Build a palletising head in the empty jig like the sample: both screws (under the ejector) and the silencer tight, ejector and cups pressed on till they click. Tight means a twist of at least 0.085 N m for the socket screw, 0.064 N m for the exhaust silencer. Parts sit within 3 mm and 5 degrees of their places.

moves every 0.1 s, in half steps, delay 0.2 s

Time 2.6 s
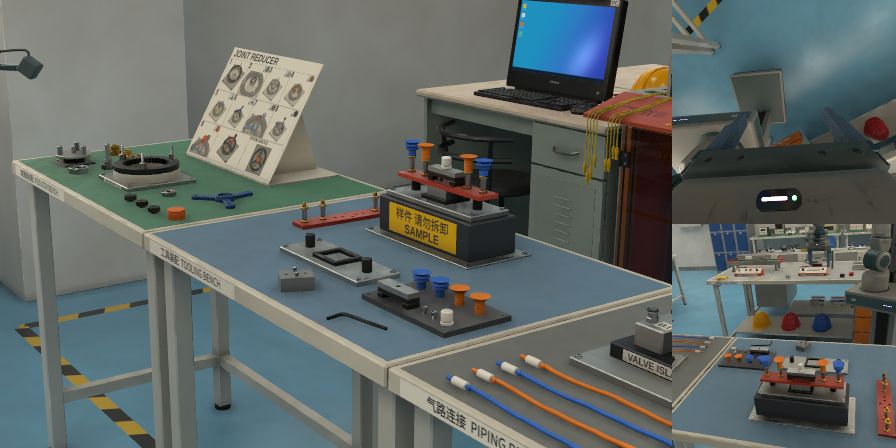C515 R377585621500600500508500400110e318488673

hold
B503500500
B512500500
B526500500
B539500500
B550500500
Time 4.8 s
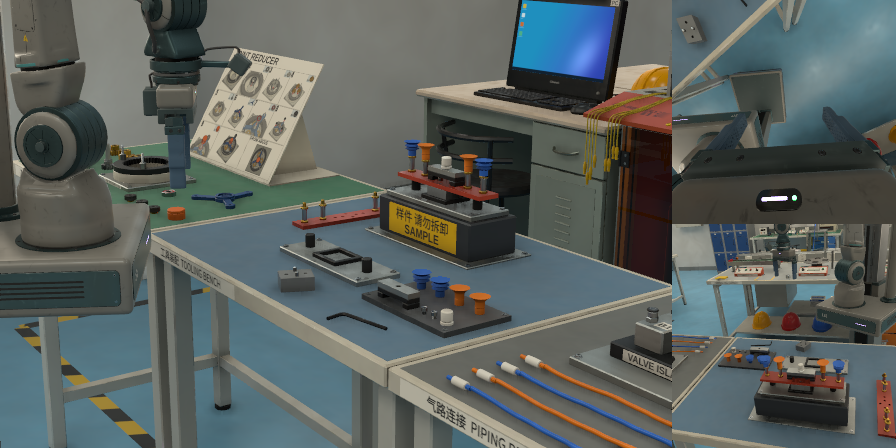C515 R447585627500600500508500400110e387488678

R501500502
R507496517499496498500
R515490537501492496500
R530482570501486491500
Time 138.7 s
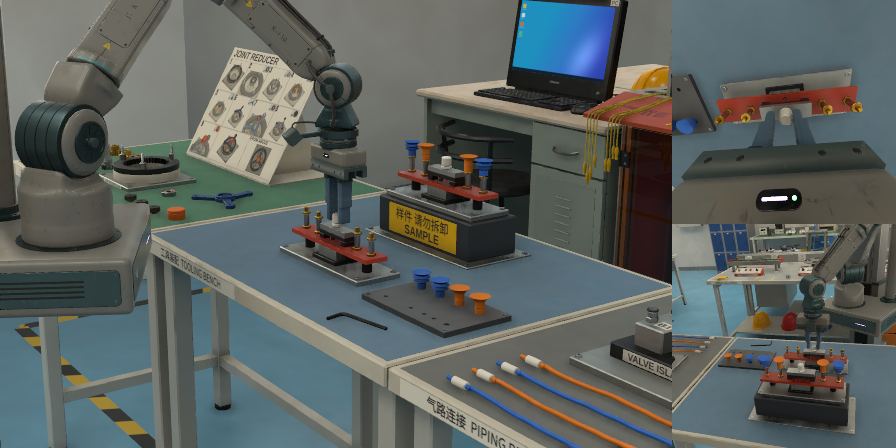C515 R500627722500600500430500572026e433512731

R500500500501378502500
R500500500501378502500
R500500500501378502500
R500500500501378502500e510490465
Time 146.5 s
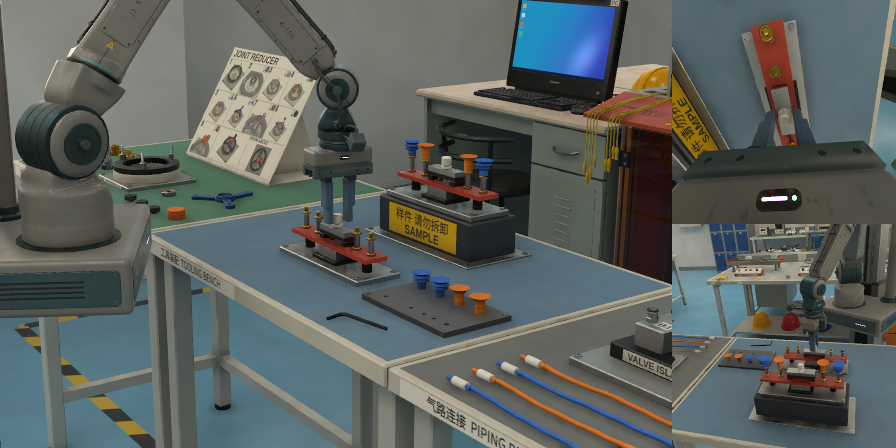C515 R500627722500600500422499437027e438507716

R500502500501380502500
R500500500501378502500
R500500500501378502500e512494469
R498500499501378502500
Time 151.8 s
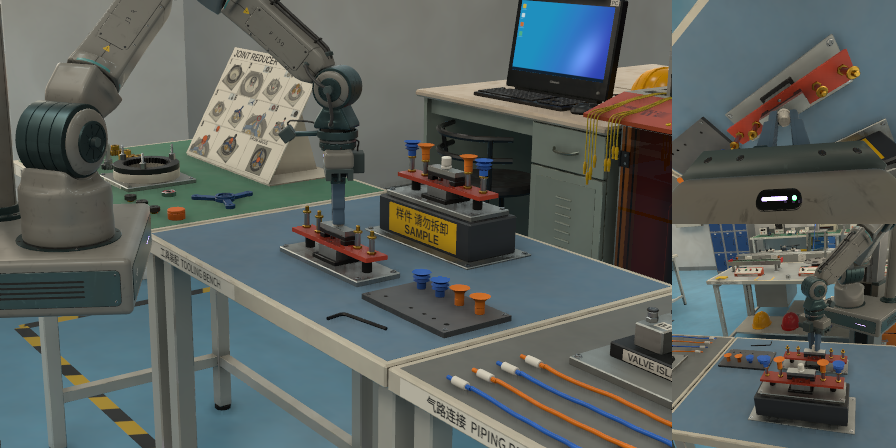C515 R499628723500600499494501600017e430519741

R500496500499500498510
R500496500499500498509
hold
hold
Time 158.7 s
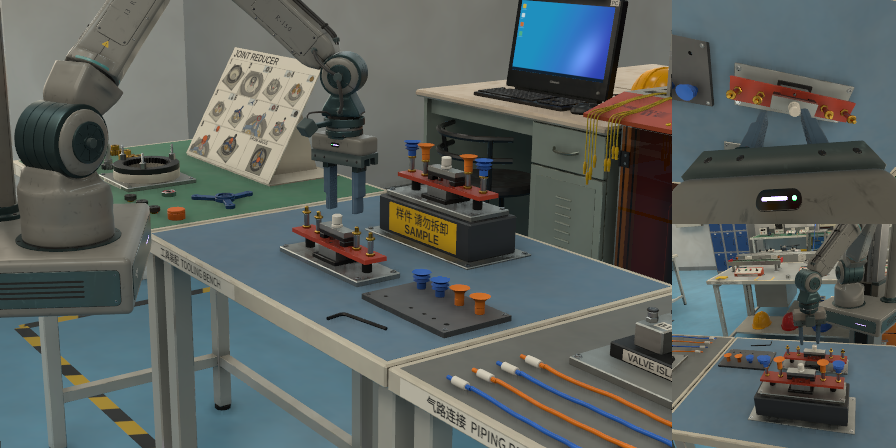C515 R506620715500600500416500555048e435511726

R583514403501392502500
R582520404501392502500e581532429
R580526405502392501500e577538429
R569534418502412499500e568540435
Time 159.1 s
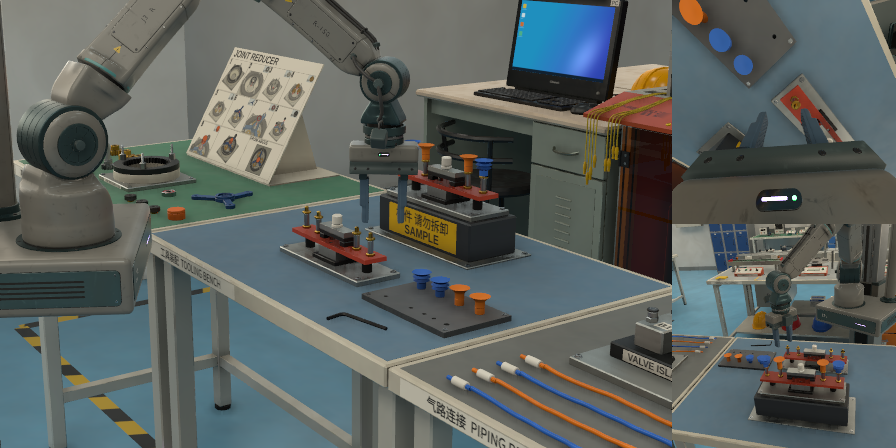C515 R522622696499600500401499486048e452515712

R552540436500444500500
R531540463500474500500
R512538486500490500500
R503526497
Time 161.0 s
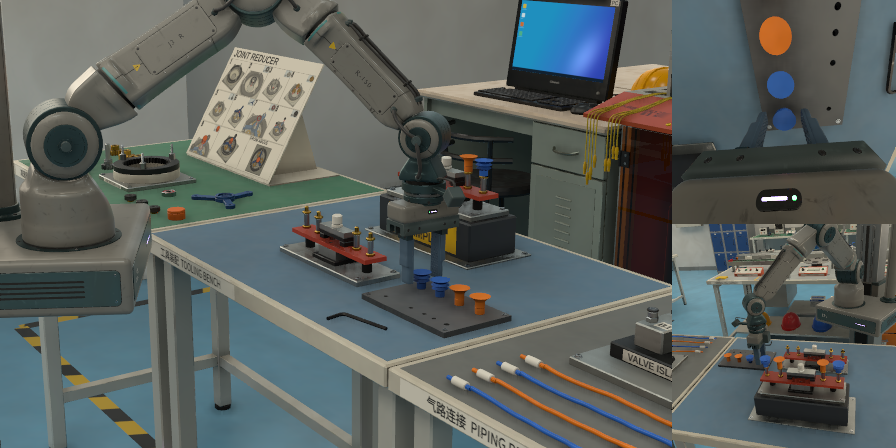C515 R534641682500600500417500445048e468529701

R499500498499500498460
R500500500500500500460
R500500500500500500490
R500498500500500500490
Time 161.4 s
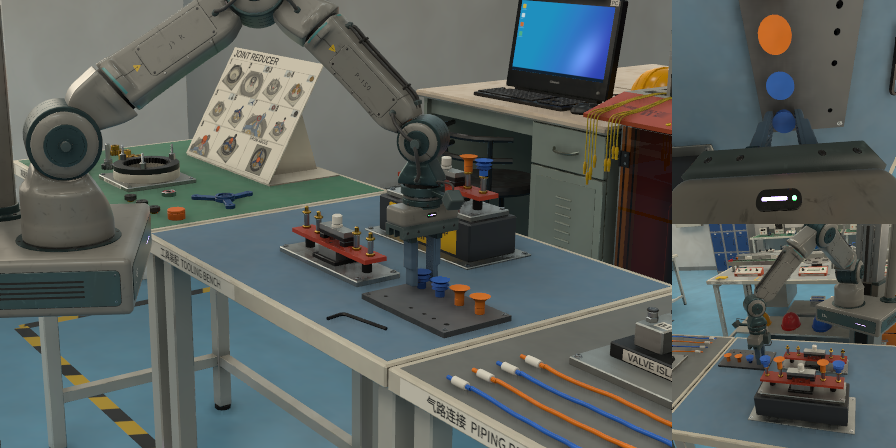C515 R534642682501600500417500445027e468529702

R500486500500500500490
R500472500500500500490
R498456507
R493446519
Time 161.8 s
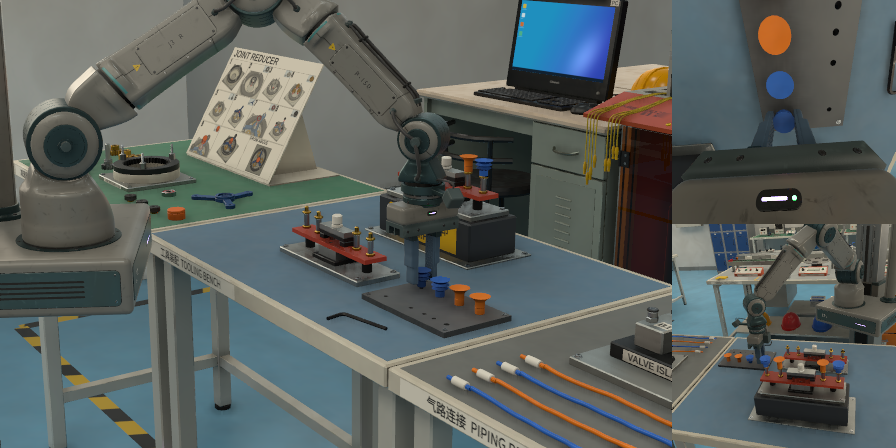C515 R534639682500600500417500445028e467527702

R484438549
R469438578
R455446599
R448454604
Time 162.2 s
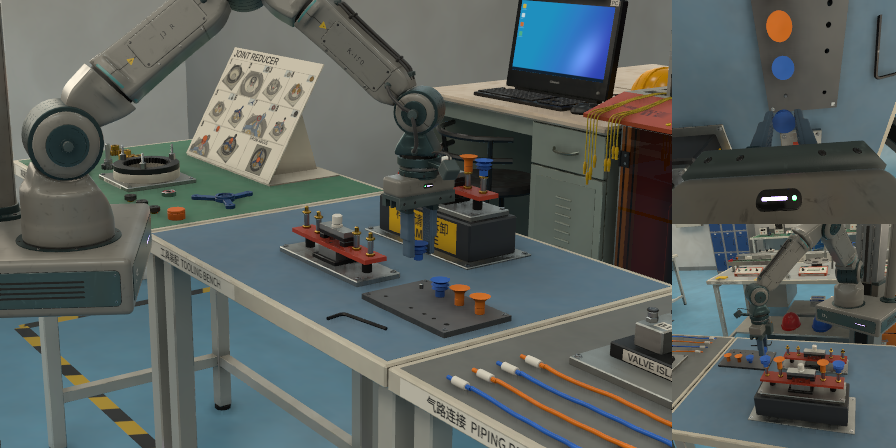C515 R531628691501600500417500445029e459520706

R440464604
R433470604
R426474602
R423476599
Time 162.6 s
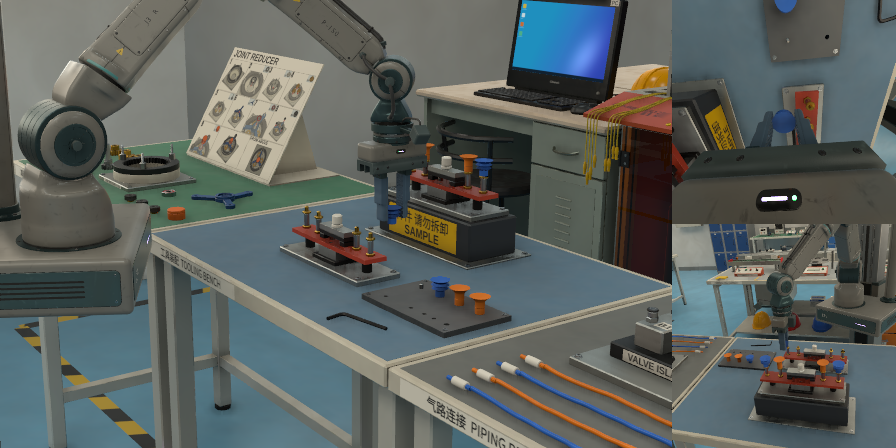C515 R521621709501600499417500445030e449514712

R418480594
R415484591
R411490584
R411496577
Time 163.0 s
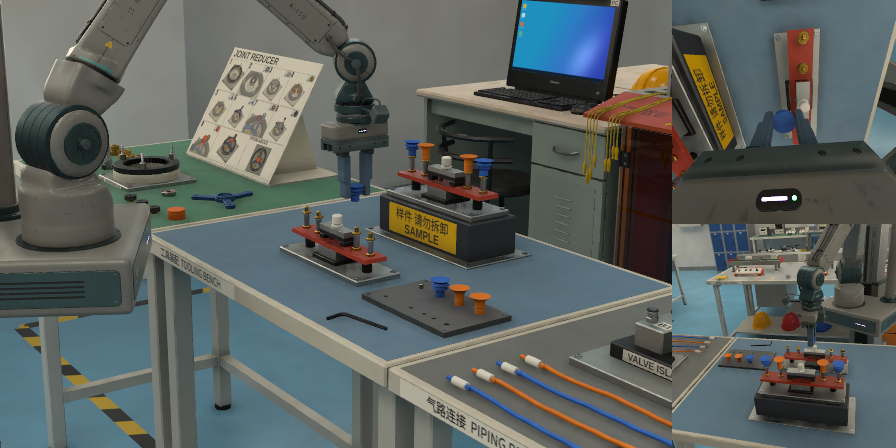C515 R503616731501600499417500445030e432506719

R424508559
R445518540
R472526517
R489526505e502508514
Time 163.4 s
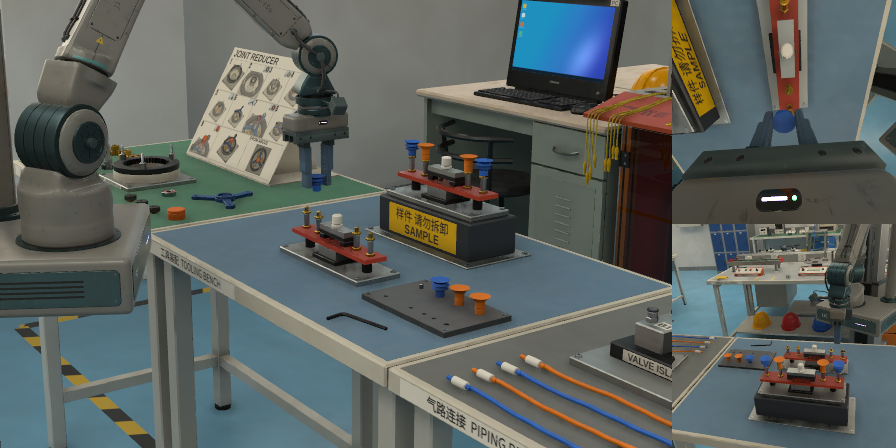C515 R487617743500600499417500445030e423503722

R498518501e503508511
R500508500e502504506
hold
R501498498502500499500
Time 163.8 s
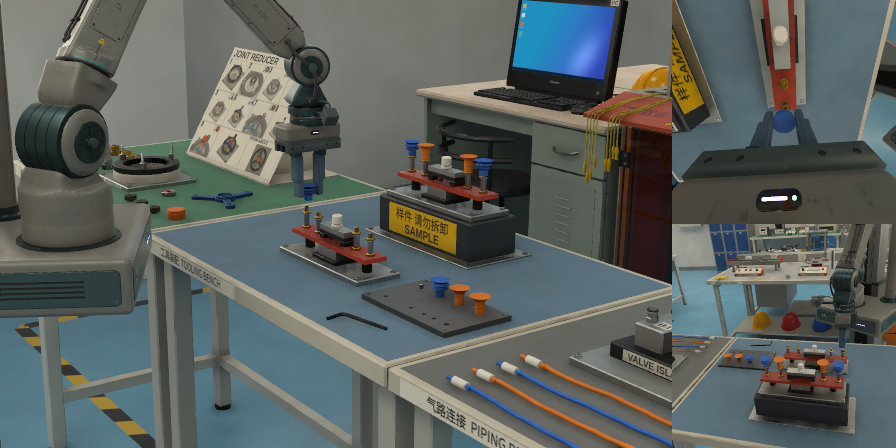C515 R486621744500600499417500445030e424504724

hold
R500500500
hold
hold
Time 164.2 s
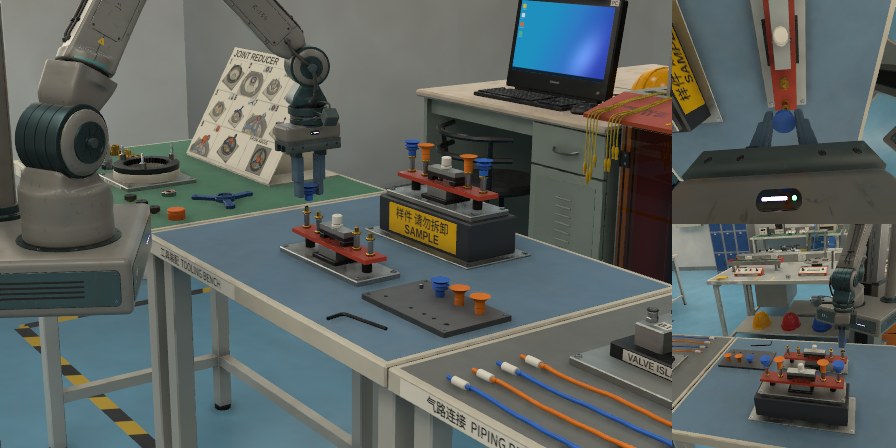C515 R486621744500600500417500445030e424504723

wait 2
R496504501
R494508502
R494510502
R496510501
R498510499
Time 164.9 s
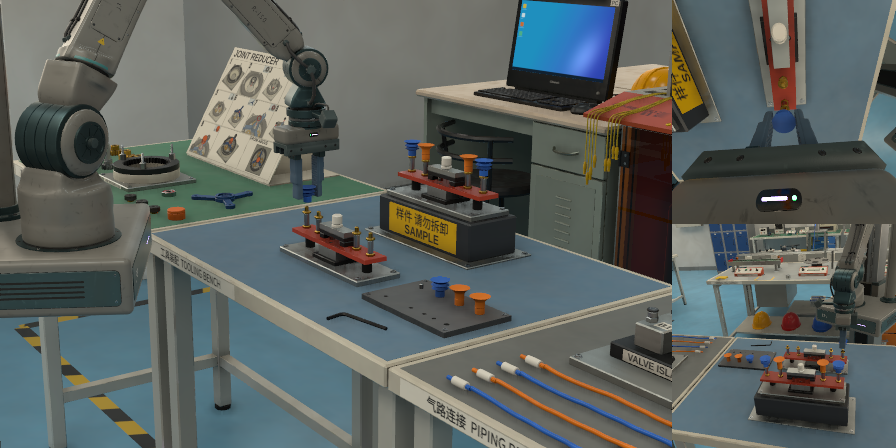C515 R485622744500600500417500445030e424504724

R499512498
R500512500
R500512500
R500512500
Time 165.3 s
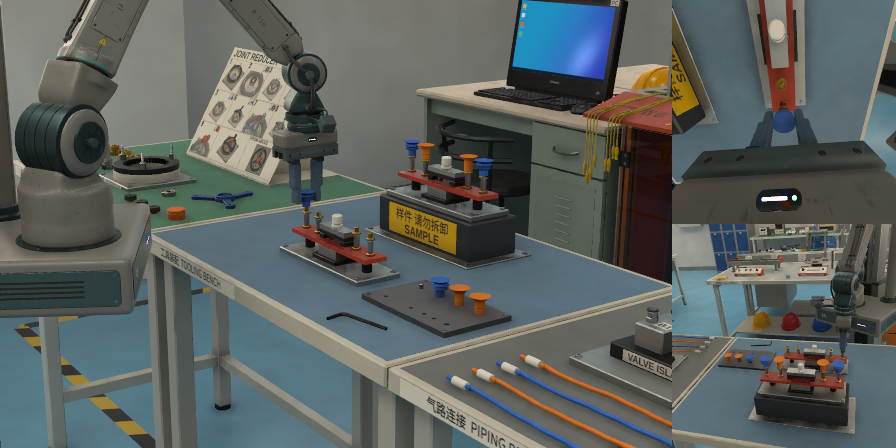C515 R485624744500600500417500445030e424504725

R500510500
R500506500
R500500500
hold
hold
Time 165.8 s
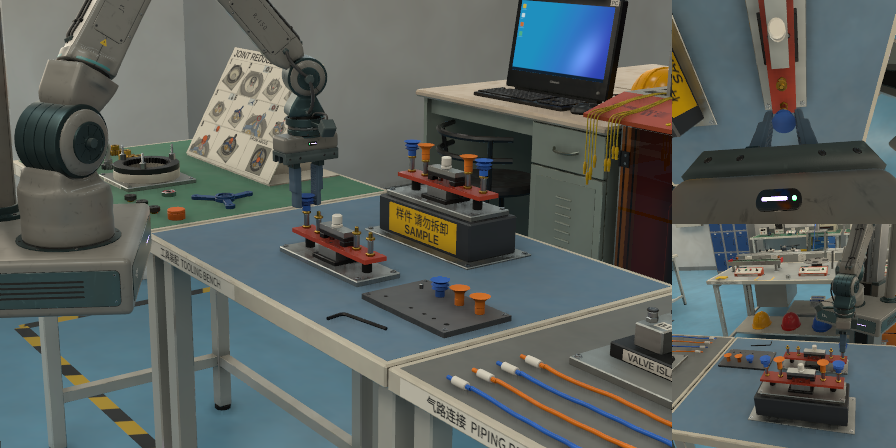C515 R485626744500600500417500445030e425505725

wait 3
R500506500
R500510500
R500514500
R500518500
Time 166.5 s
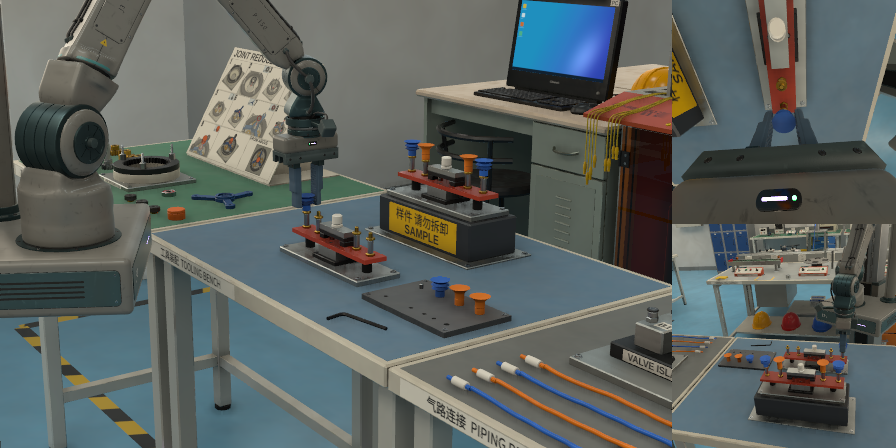C515 R485626744500600500417500445030e425505725

R500520500
R500516500
R500512500
R500506500
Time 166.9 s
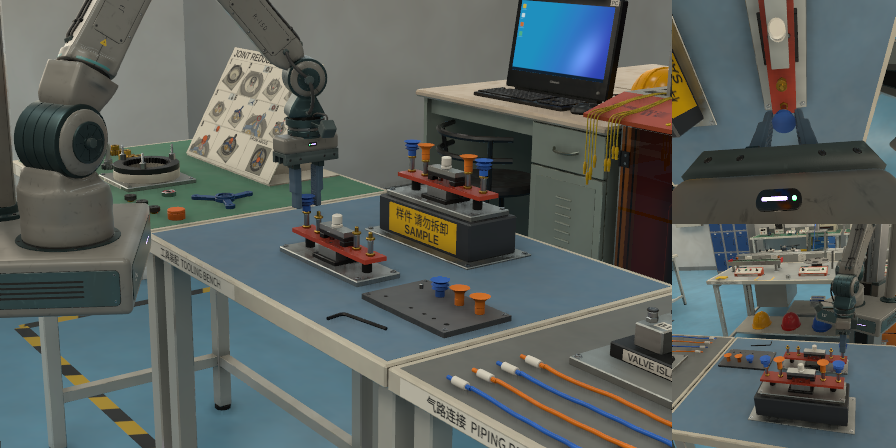C515 R485626744500600500417500445030e426506726

R500500500
R500496500
R500496500500500500500
hold
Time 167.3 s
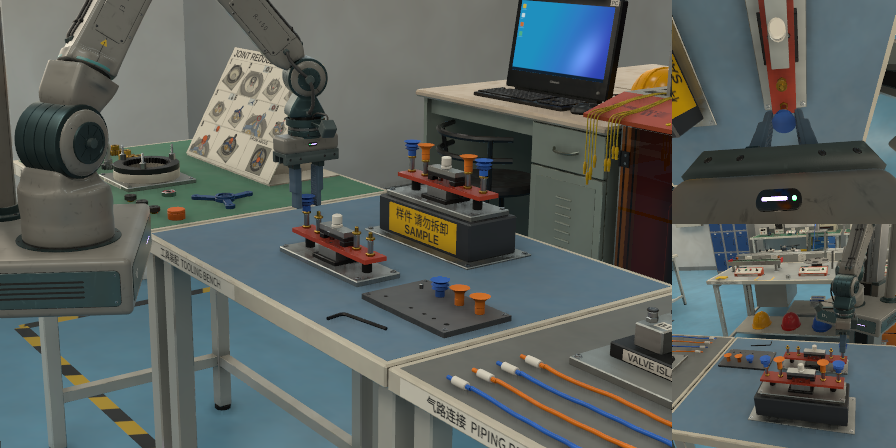C515 R485626744500600500417500445030e425505725

hold
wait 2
R498496501500500500514
hold
R500498500
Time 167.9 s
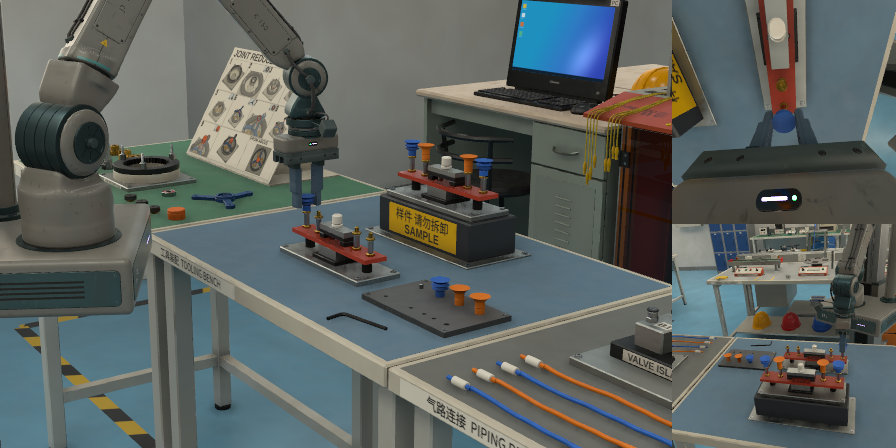C515 R485625744500600500417500445044e425505725

hold
R500492500
R500476500
R510462486
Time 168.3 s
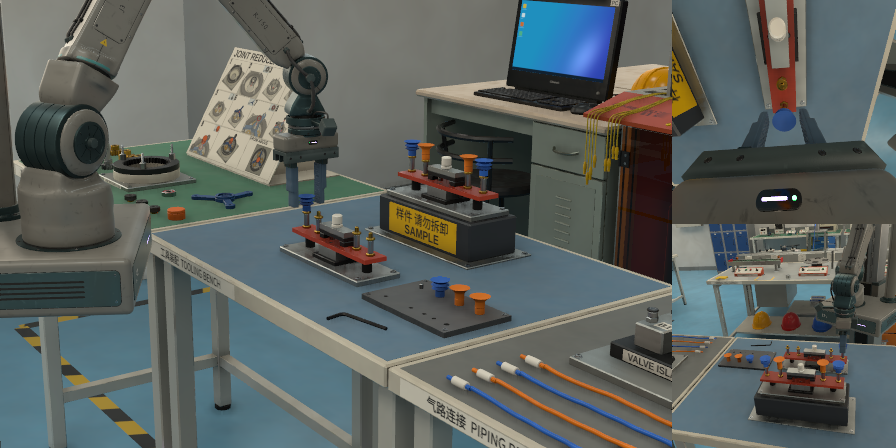C515 R485625744500600500417500445044e425505725

R530456462
R550464432500500500504
R567482411
R574498400
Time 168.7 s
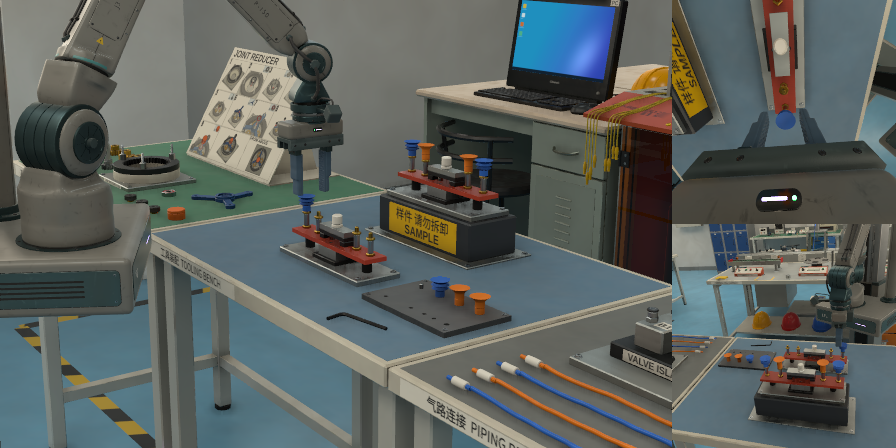C515 R490617737500600500417500445048e425502720

R575508398
R575510398
R576512399
R575514398
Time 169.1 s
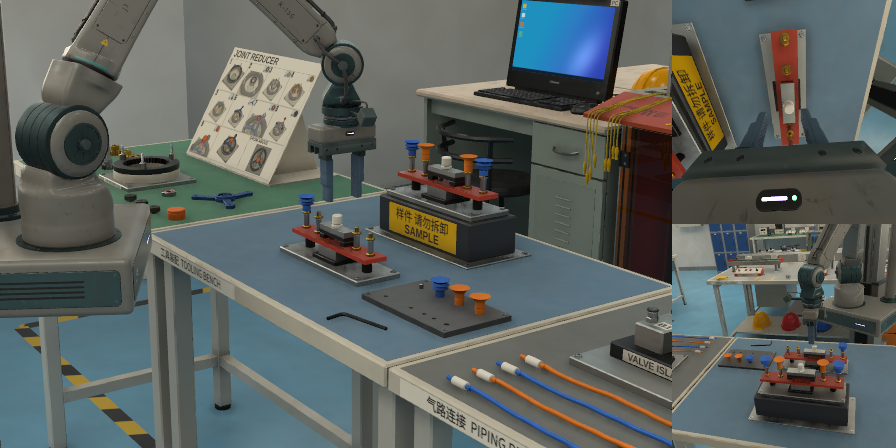C515 R505617718500600500417500445048e436505714

R575516398
R575518398
R576518399
R574520400e569548464
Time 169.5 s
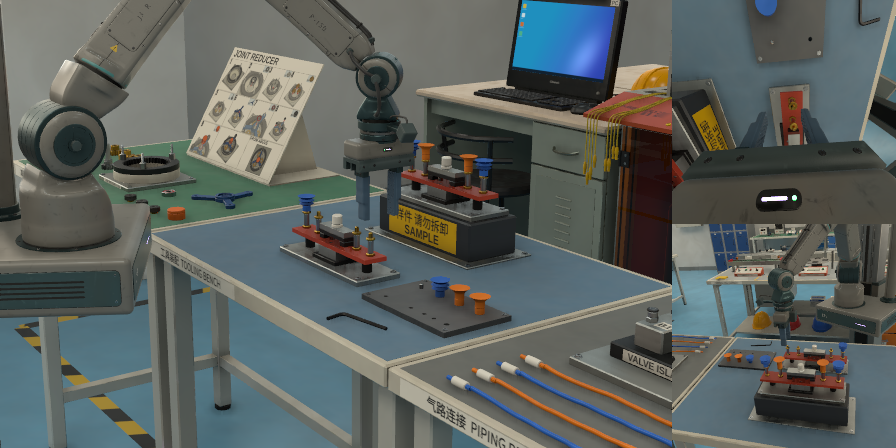C515 R519620700500600500417500445048e446510709

R574520400498500501500
R575522402
R575524402
R566526413
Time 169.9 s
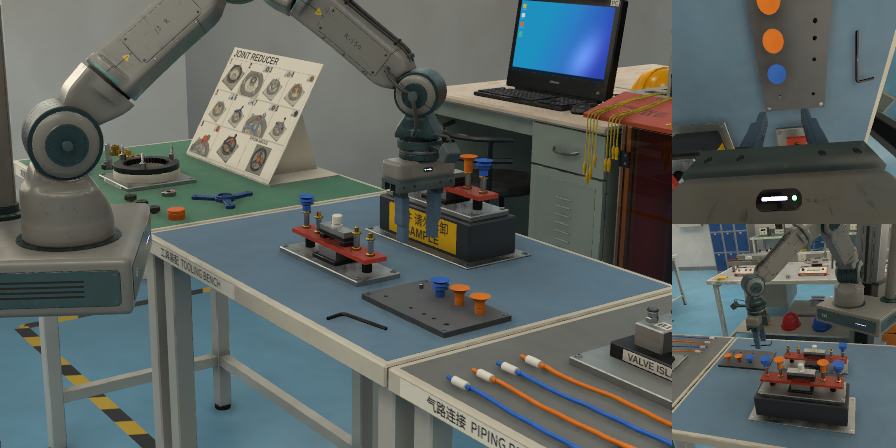C515 R535624677499600499417499444048e463522699

R550528432
R533530457
R514530479
R505524494
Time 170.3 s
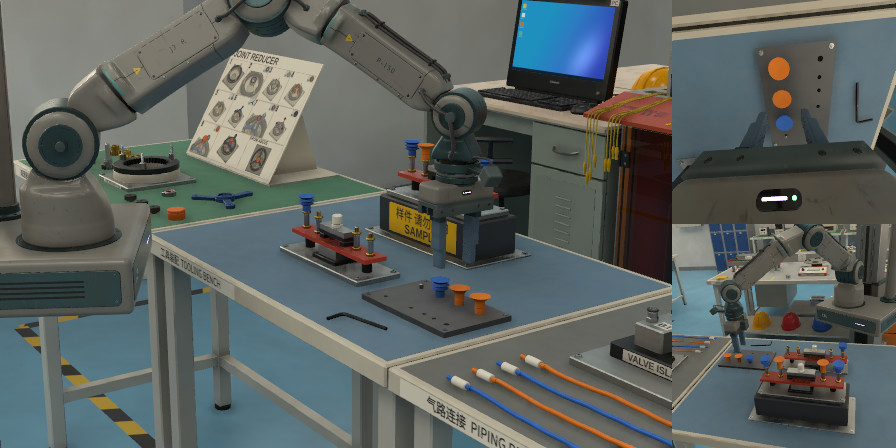C515 R546630663499600500417499445048e473533690

R499512502
hold
hold
hold
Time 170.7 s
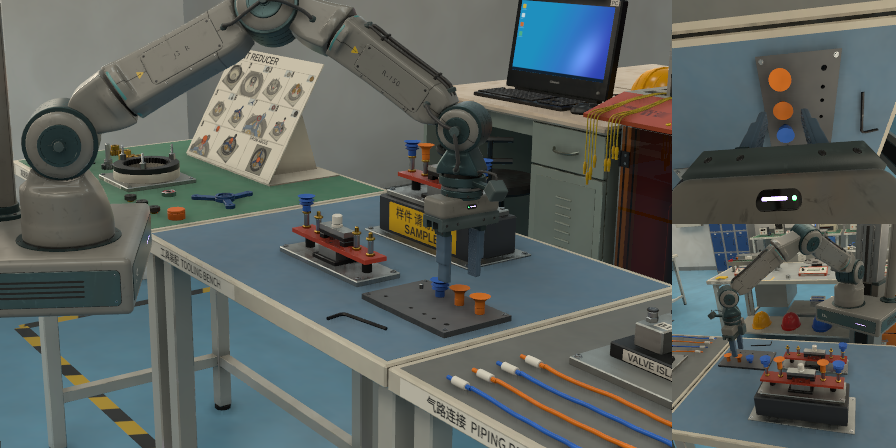C515 R547633662500600499417499445048e474534690

hold
R502510499
R504522499502500499500
R504534499
R501536498
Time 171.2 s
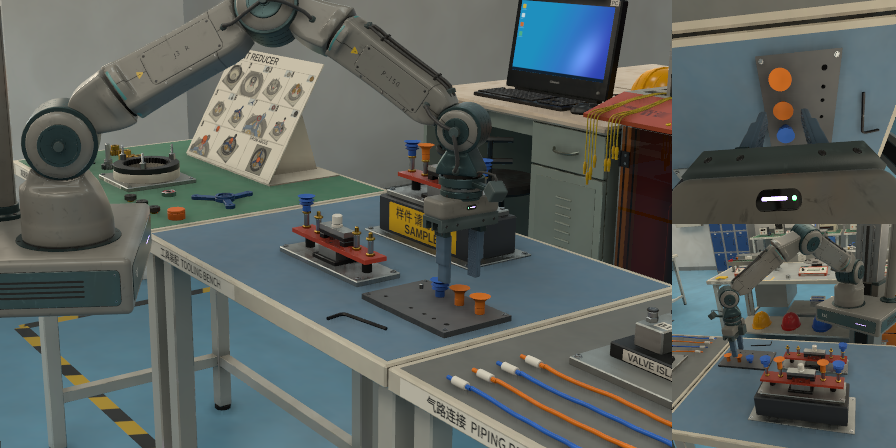C515 R547635662500600500417500445048e474536689

R500530500
R500520500
R500510500
R500504500500498500460
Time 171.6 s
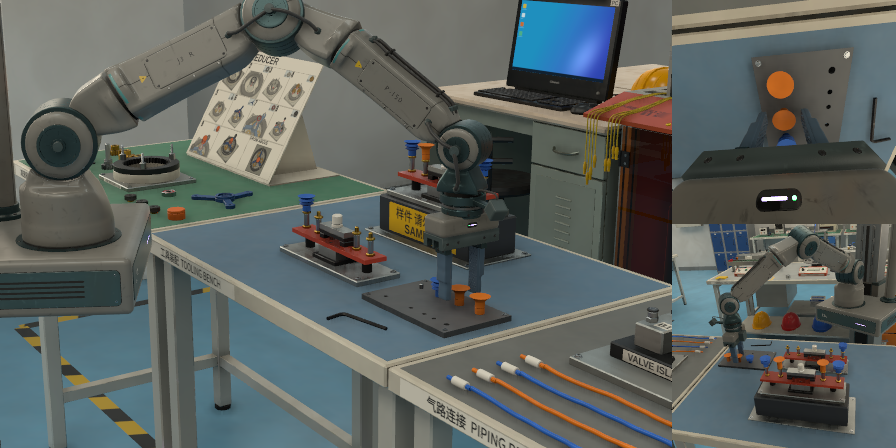C515 R547641662500600500417500445048e476539689

R501500502500498500460
R500500500500500500461
hold
R501498502
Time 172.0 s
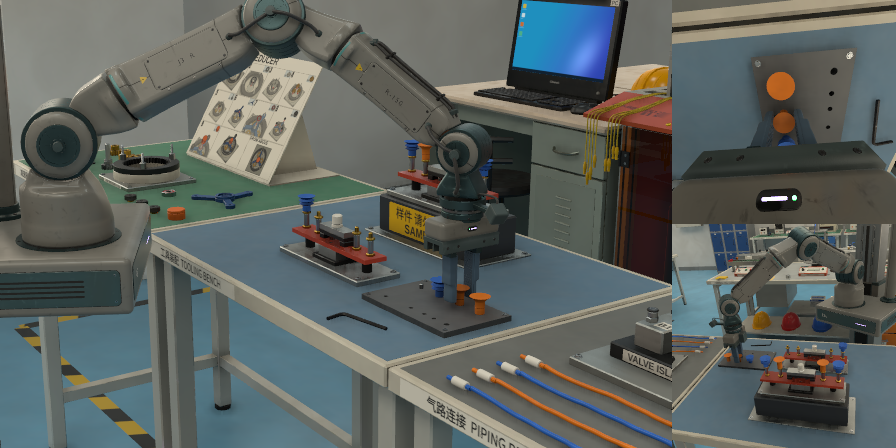C515 R547642662500600500417500444025e476539689

R500486500
R499472502
R495454506
R488448514
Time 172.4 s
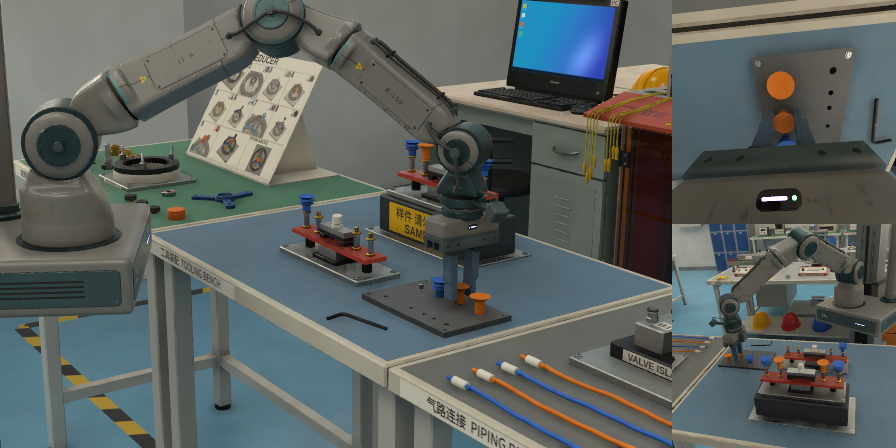C515 R547639662500600500417500444027e475537689

R468440539
R447442566
R433446587
R429458595
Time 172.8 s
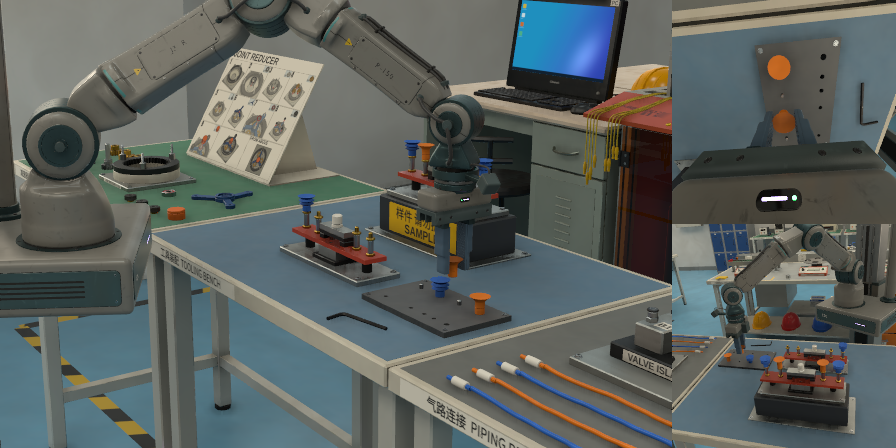C515 R541628669500600500417500444029e468527694

R425466596
R423470599
R423474599
R423478599e428458545
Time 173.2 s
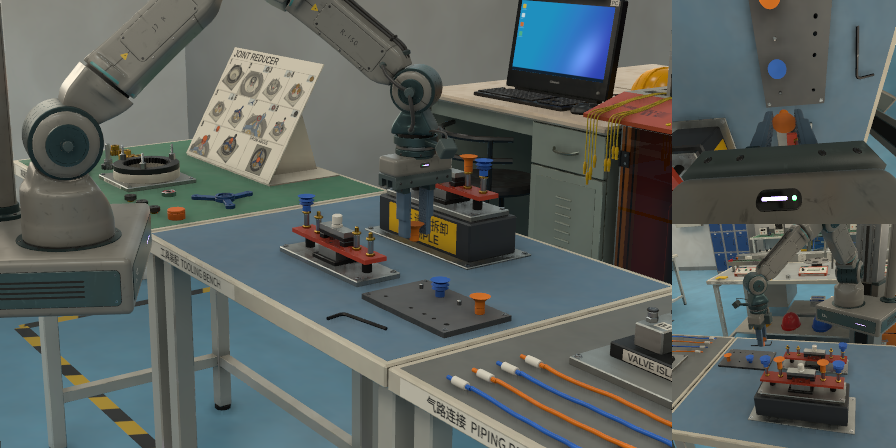C515 R527621689500600500417500444030e454514704

R423482599
R423482599
R423484599
R422488601
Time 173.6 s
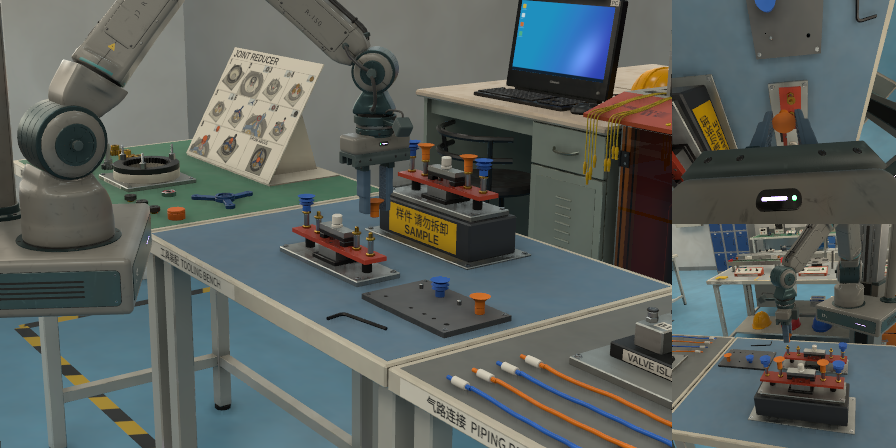C515 R511617708500600500417500444030e440507712

R423492599
R428498593
R441508574
R460520554
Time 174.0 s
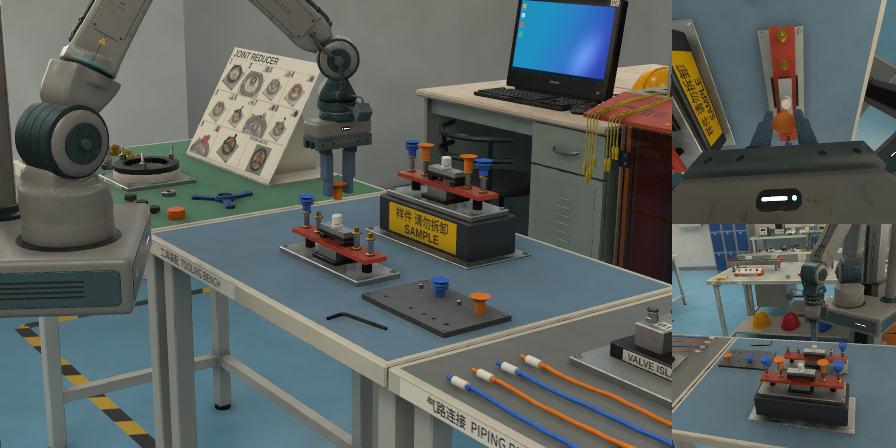C515 R498615726500600500417500444030e431503715

R479528527
R493528511
R500516500
R499506498
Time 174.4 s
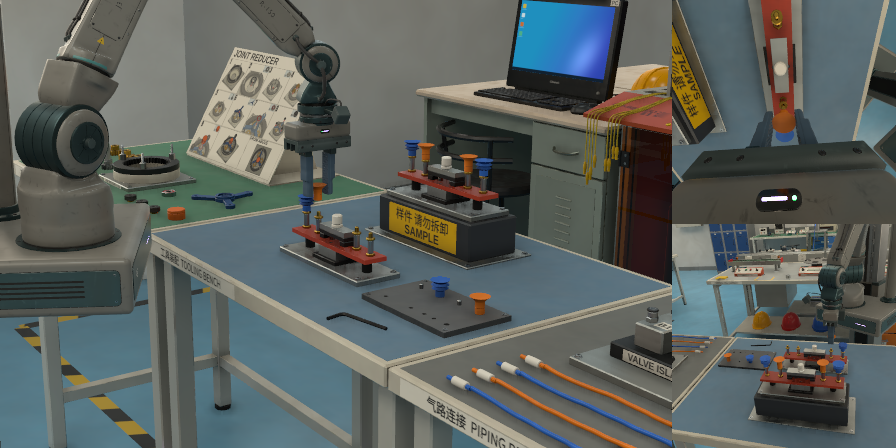C515 R490619735500600500417500444030e426503719

hold
R500500500
hold
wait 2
R500502500499500498500
